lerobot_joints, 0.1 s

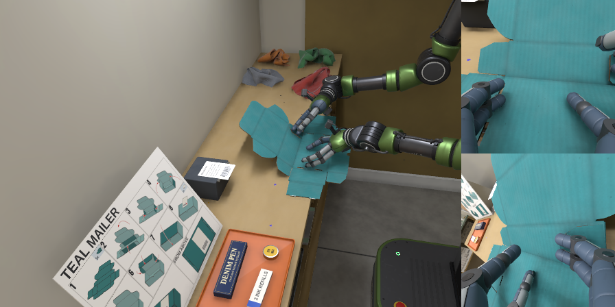R joints 6 6 72 92 -84 40, 578 -57 919, 54 68 -50, 33 -72 -61, 45, tips 0 -32 146, 12 30 146, -12 30 147. L joints -28 -13 94 31 -21 72, 527 39 880, 85 9 -51, 6 -99 -9, 81, tips 0 47 146, 12 -52 147, -12 -51 146. Torso joints 725. Base. Camera 388 1133 1674, 30 -76 -58, -95 -30 -10
{"right_j1.pos": 5.5, "right_j2.pos": 6.0, "right_j3.pos": 71.5, "right_j4.pos": 91.8, "right_j5.pos": -84.3, "right_j6.pos": 39.9, "right_grip.pos": 35, "right_thumb_x.pos": 0.0, "right_thumb_y.pos": -31.6, "right_thumb_z.pos": 145.9, "right_index_x.pos": 11.5, "right_index_y.pos": 30.3, "right_index_z.pos": 146.4, "right_middle_x.pos": -11.5, "right_middle_y.pos": 30.3, "right_middle_z.pos": 146.6, "left_j1.pos": -27.7, "left_j2.pos": -12.9, "left_j3.pos": 93.6, "left_j4.pos": 30.8, "left_j5.pos": -20.8, "left_j6.pos": 72.5, "left_grip.pos": 64, "left_thumb_x.pos": 0.0, "left_thumb_y.pos": 47.0, "left_thumb_z.pos": 145.5, "left_index_x.pos": 11.5, "left_index_y.pos": -51.6, "left_index_z.pos": 146.7, "left_middle_x.pos": -11.5, "left_middle_y.pos": -50.8, "left_middle_z.pos": 146.5, "t1.pos": 725.4, "forward.pos": 0.0, "left.pos": 0.0, "turn_left.pos": 0.0}

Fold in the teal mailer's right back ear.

{"right_j1.pos": 5.7, "right_j2.pos": 3.6, "right_j3.pos": 76.5, "right_j4.pos": 91.6, "right_j5.pos": -84.4, "right_j6.pos": 42.5, "right_grip.pos": 37, "right_thumb_x.pos": 0.0, "right_thumb_y.pos": -31.5, "right_thumb_z.pos": 145.9, "right_index_x.pos": 11.5, "right_index_y.pos": 29.9, "right_index_z.pos": 146.4, "right_middle_x.pos": -11.5, "right_middle_y.pos": 33.3, "right_middle_z.pos": 147.0, "left_j1.pos": -27.6, "left_j2.pos": -12.6, "left_j3.pos": 93.4, "left_j4.pos": 29.8, "left_j5.pos": -22.1, "left_j6.pos": 73.2, "left_grip.pos": 69, "left_thumb_x.pos": 0.0, "left_thumb_y.pos": 52.5, "left_thumb_z.pos": 145.4, "left_index_x.pos": 11.5, "left_index_y.pos": -51.5, "left_index_z.pos": 146.8, "left_middle_x.pos": -11.5, "left_middle_y.pos": -51.1, "left_middle_z.pos": 146.4, "t1.pos": 725.0, "forward.pos": 0.1, "left.pos": 0.0, "turn_left.pos": 0.0}
